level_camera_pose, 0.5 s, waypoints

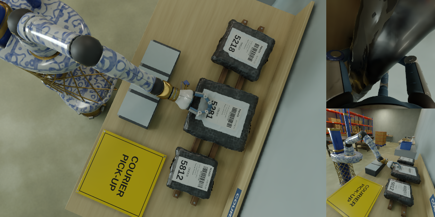R 204 1048 131, 90 26 -34, 24 -97 -9, 43, tips 0 -49 146, 7 19 140, -6 19 139. Base. Camera 1962, 1 99 12, 100 -1 0
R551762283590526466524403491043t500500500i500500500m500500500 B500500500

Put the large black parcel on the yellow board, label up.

R551758283592521466520402493024t500535490i482475484m517475484
